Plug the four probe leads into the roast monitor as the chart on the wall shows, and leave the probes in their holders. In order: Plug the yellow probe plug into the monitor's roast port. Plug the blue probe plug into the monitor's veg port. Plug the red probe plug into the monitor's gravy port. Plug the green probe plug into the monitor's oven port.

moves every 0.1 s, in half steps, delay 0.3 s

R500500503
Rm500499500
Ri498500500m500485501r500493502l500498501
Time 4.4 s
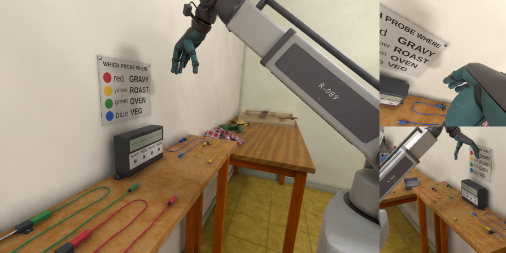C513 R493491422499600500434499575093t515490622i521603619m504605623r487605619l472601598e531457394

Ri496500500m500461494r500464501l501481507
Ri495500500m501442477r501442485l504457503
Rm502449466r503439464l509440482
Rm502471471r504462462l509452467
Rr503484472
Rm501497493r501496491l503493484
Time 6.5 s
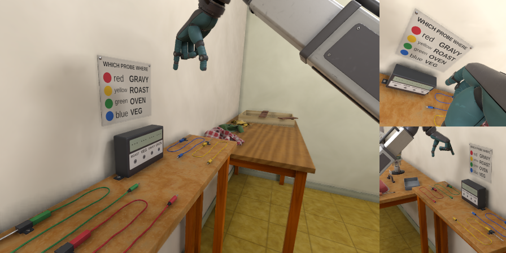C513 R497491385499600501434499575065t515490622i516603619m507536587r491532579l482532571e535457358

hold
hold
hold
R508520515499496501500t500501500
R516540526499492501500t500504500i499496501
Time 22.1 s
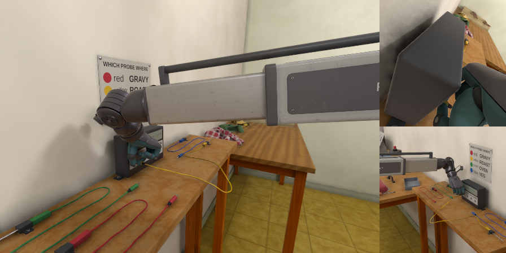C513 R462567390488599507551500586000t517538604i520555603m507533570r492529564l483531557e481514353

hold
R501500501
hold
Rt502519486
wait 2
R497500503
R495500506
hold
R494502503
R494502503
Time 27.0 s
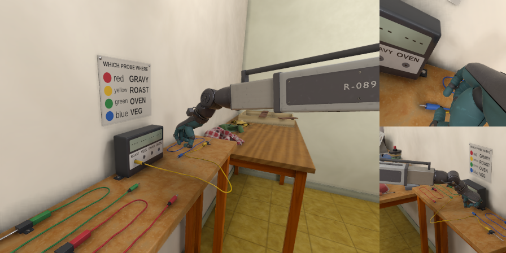C513 R493565433489599490432500573008t517529604i518567605m507536587r491532579l482532570e536512401

hold
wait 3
R499500501
hold
hold
hold
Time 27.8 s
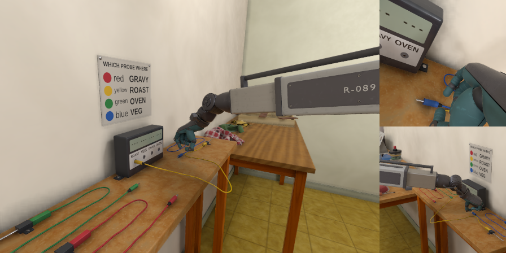C513 R494569435490599490428500569008t517529604i518567605m507536587r491532579l482532570e537516405

R494512500500502500500
R489524500500504500500
R489528500500504500500
R494528500500504500500
R499524501
R500520500
R500512500
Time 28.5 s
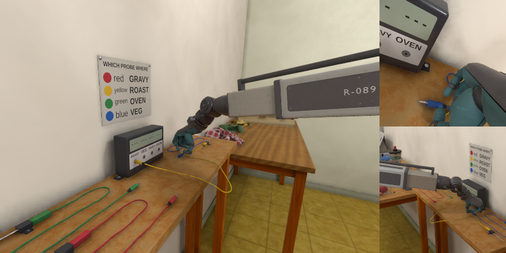C513 R492572435490599490429500571008t517529604i518567605m507536587r491532579l482532570e535519404

hold
hold
Rt500503500i500497500
Rt500505500i500496500
Ri500496500
Ri500496500
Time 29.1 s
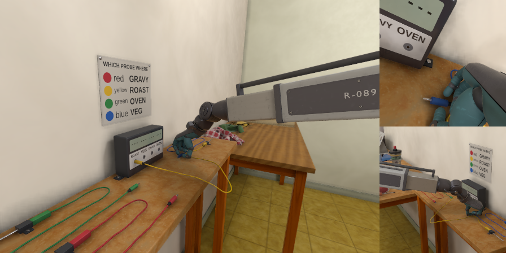C513 R492576435490599490430500572007t517529604i518567605m507536587r491532579l482532570e535522404

R500504503i501496499
Rt500501500i501495499
Rt500502500i501495499
Rt500503500
Rt500500499i500499500r500500499
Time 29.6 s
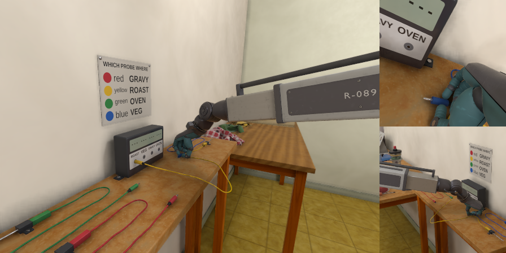C513 R492576435490599490430500572000t518534604i519560604m507536587r491532579l482532570e535522404

Rt500503498i500498498m500499498r500499497l501500498
Rt501505498i501495497m500498496r500499496l501499496
Rt500505498i501495497m500498496r500499496l502499496
R501492499500502500500t500506498i501494497m500498496r500499496l502499496
R504476493500504500500i501493497m500498496r500499496l502500496
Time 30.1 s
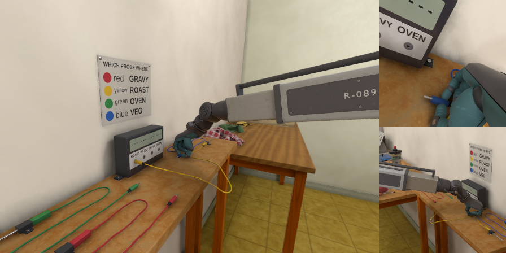C513 R492576435490599490430500572000t518535603i519558603m507536586r491531577l482532569e535522404

R505464486497510500500t500506497m500498496r500499496l501499496
R502464477494518500500m500499496r500499496l501499496
R496472472493526499500m500499496r500499496l500499496
R492478468494528497500m500499496r500499496
R492478465494530497500m500499496r500499496
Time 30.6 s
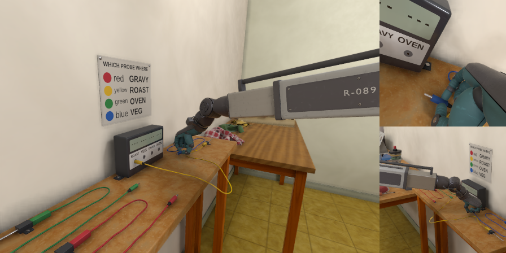C513 R493571433489599489434501575000t518537604i519557604m507532579r492530572l484530562e535518402

R493478466493530499500m500500496r500500496l500501499
R492480465493530499500
R490484464493532499500m500500497r500500496l501501499
R490486464491534497500
R489488462490534499500m500501498r500500497
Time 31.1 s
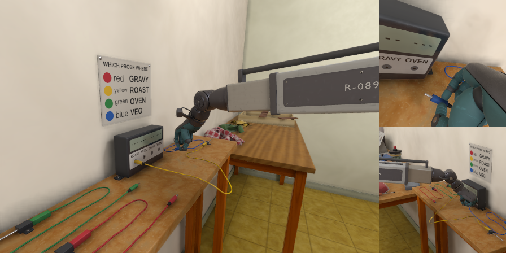C513 R491565424487598486455507589000t518537604i519557604m507532573r492529567l483530558e531512391

R486490459490536499500
R484494458491536497500
R484498458491538497500
R483502460490538499500
R482504458490540499500
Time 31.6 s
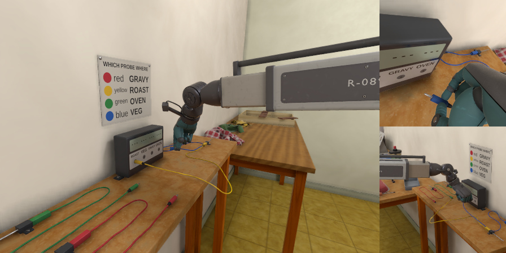C513 R487562413484597483485514598000t518537604i519557604m507532570r492529565l484531556e524508380

R480508460490540499500
R480510460490538499500
R482510461489536498500
R485508467491532497500
R488506475494524497500
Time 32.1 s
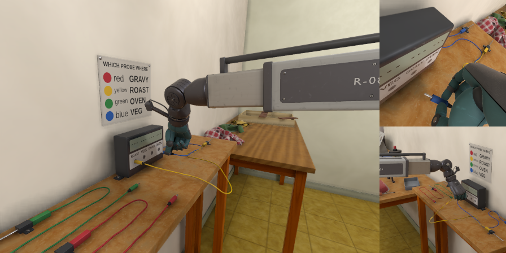C513 R482563402479596482519522596000t518537604i519557604m507533570r492529565l484531556e514507371

R492504485496516499500
R497502494
hold
hold
hold
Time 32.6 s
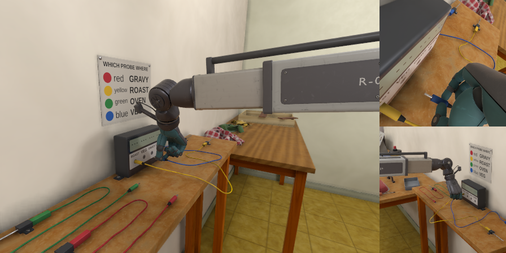C513 R479565394476595482541527587000t518537604i519557604m507533570r492529565l484531556e505508366

R489502506499504499500
R478504509499510499500
R468506514497514497500
R467506515497514497500
R469504515499510499500
R476500514
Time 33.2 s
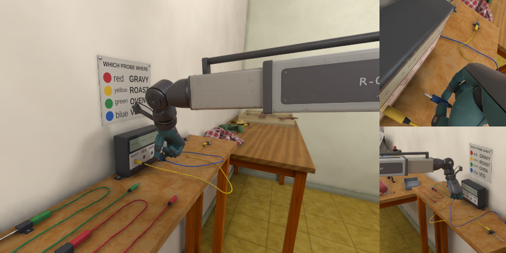C513 R477565395476595482543527586000t518537604i519557604m507533570r492529565l484531556e502508367

R483498512
R489500509
R493500504
R497500503
hold
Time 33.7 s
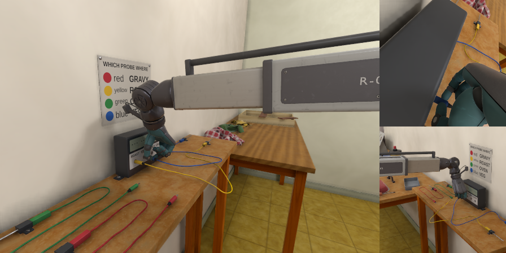C513 R469566398476595482550528582000t518537604i519557604m507533570r492529565l484531556e493509371

hold
R497500503500498500500t500511493i502489493m500500501r500501499l500500502
R496500504500496500500t501517488i504484488m500500502
R495500506500494500500t502518486i504483486m500500501
R492500506500494500500t502520486i502482487m500500499r499500498
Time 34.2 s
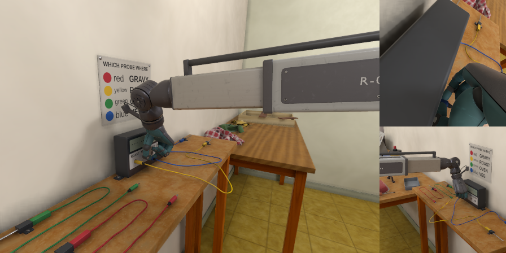C513 R469566398476595482550528582000t518537604i519557604m507533570r492529565l484531556e492509371

R489500506i504483488l501500500
R489500506
R489500506t503520485r500500498
R488500507
R485500508
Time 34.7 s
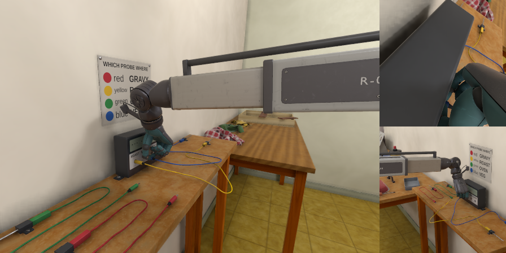C513 R468566399477595482547528584000t517538604i520556603m507533571r492529565l483531557e492509372

R485500508
R482502508
R485502508
R486500506t505519486i504482486
hold
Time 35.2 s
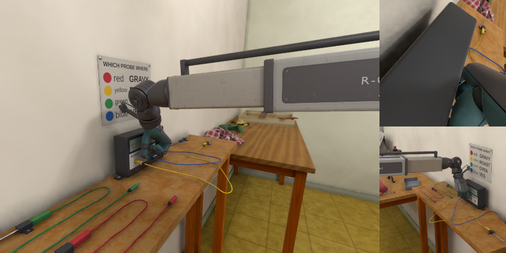C513 R466566400476595482547528584000t515538604i519556603m507533570r492529564l483531557e490509372

hold
hold
R497502503
R504502498
R504502498
R503500500
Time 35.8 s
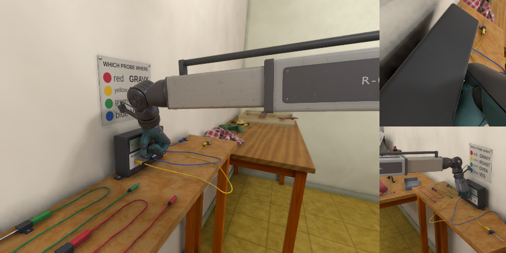C513 R465566400476595482547528584000t514538604i519556603m507533570r492529564l483531557e489509373

hold
hold
hold
hold
hold
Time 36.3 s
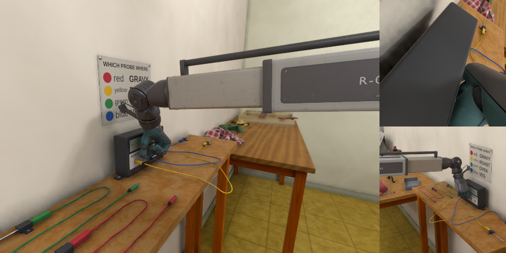C513 R466566400476595482547528584000t516538604i520555603m507533570r492529564l483531557e490509372

hold
hold
R499500504
R495500506
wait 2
R497502503t503515490i503486490
R500502503t501505497i501495497r500500499l500501500
Rt500499500i500501500r500499500l501500500
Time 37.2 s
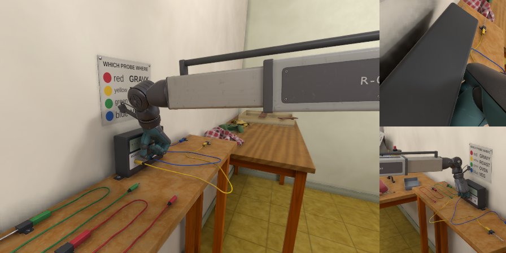C513 R466566400477595482547528584000t516538604i520555603m507533570r492529564l483531557e490509372

R500500503r500500501l500499500
Ri500501500r500501500l500499500
Rt500499499r500501500
Rt500497501i500502501r500500499
R501498501t500493500i499508502m500500505r500500503l500501504
R508486494500502500500t500489499i498512501m500502509r499500506l500500505
R518472484501506499500t501493499i498509501m500502509r499499506l500501510
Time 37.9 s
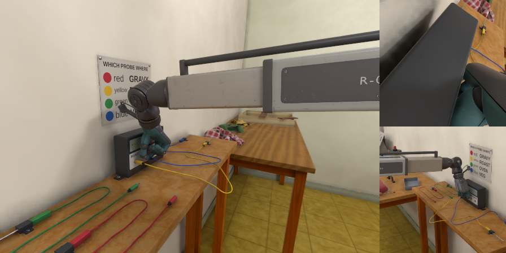C513 R466566400477595482547527584000t515536605i519558604m507533570r492529565l483530556e490509372

R526470469503516497500t502498499i499503500m499503509r500500506l500501506
R528476455505526494500m499502507r500500505
R529482445507534493500m500501505r500501503l500501502
R528486441507536493500m500501503r500501502l500501502
R528490441505538491500i500499500m500501502r499502503l500501505
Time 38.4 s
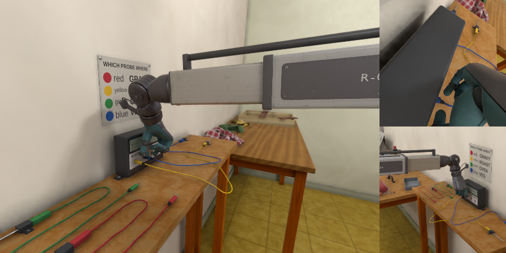C513 R469562396477596484551526582010t516526604i517569605m507535580r492529572l482531564e492505369

R526494440505538491500m500501502
R528498441505538491500l500501502
R528502438505538491500l500500502
R528506438504538493500
R526510440505538491500
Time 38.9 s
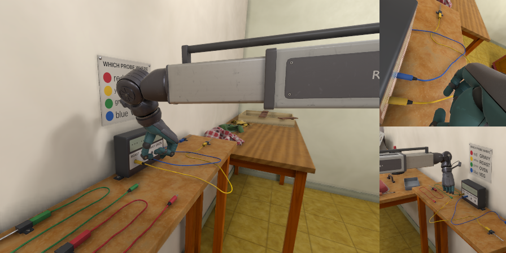C513 R476559381480598497576518562009t517528604i518568605m506536586r491531578l482532569e491503354

R528514441505538491500
R528518441505538491500
R526522443504536493500
R522524450504532493500
R516528466503524494500
